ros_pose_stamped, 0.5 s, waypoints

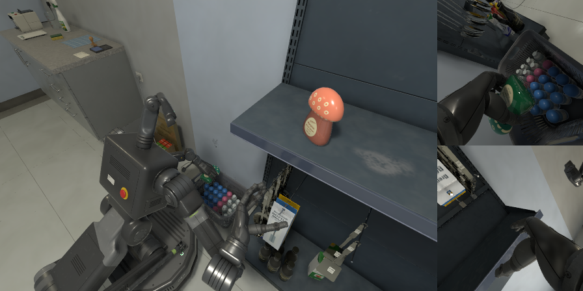R 245 -547 954, 84 -48 26, 51 86 -5, 96, tips 15 -12 123, 21 106 124, 4 106 125, -13 107 122, -28 104 102. L 542 30 310, 30 0 -95, -6 100 -2, 78, tips 15 -1 125, 21 -96 125, 4 -92 125, -12 -91 122, -27 -91 108. Camera -73 -642 1501, 52 48 -70, 65 -76 -3
right_pose: {position: {x: 0.2447, y: -0.5466, z: 0.9542}, orientation: {x: 0.142, y: 0.593, z: -0.222, w: 0.761}}
right_gripper: {position: 0.0960}
right_thumb: {thumb_x: 0.0151, thumb_y: -0.0120, thumb_z: 0.1228}
right_index: {index_x: 0.0210, index_y: 0.1060, index_z: 0.1241}
right_middle: {middle_x: 0.0040, middle_y: 0.1062, middle_z: 0.1251}
right_ring: {ring_x: -0.0127, ring_y: 0.1067, ring_z: 0.1218}
right_little: {little_x: -0.0280, little_y: 0.1043, little_z: 0.1021}
left_pose: {position: {x: 0.5419, y: 0.0296, z: 0.3095}, orientation: {x: -0.029, y: 0.988, z: -0.005, w: 0.150}}
left_gripper: {position: 0.0780}
left_thumb: {thumb_x: 0.0148, thumb_y: -0.0010, thumb_z: 0.1255}
left_index: {index_x: 0.0206, index_y: -0.0960, index_z: 0.1251}
left_middle: {middle_x: 0.0040, middle_y: -0.0921, middle_z: 0.1250}
left_ring: {ring_x: -0.0125, ring_y: -0.0914, ring_z: 0.1216}
left_little: {little_x: -0.0270, little_y: -0.0914, little_z: 0.1084}

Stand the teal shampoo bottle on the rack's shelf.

right_pose: {position: {x: 0.2375, y: -0.5474, z: 1.0428}, orientation: {x: 0.145, y: 0.588, z: -0.220, w: 0.765}}
right_thumb: {thumb_x: 0.0150, thumb_y: -0.0121, thumb_z: 0.1227}
right_index: {index_x: 0.0213, index_y: 0.1051, index_z: 0.1241}
right_middle: {middle_x: 0.0041, middle_y: 0.1061, middle_z: 0.1259}
right_ring: {ring_x: -0.0126, ring_y: 0.1067, ring_z: 0.1218}
right_little: {little_x: -0.0287, little_y: 0.1046, little_z: 0.1023}
left_pose: {position: {x: 0.5468, y: 0.0275, z: 0.4152}, orientation: {x: -0.028, y: 0.987, z: -0.006, w: 0.159}}
left_gripper: {position: 0.0631}
left_thumb: {thumb_x: 0.0171, thumb_y: -0.0379, thumb_z: 0.1227}
left_index: {index_x: 0.0199, index_y: -0.0699, index_z: 0.1254}
left_middle: {middle_x: 0.0039, middle_y: -0.0842, middle_z: 0.1243}
left_ring: {ring_x: -0.0125, ring_y: -0.0912, ring_z: 0.1216}
left_little: {little_x: -0.0277, little_y: -0.0938, little_z: 0.1076}
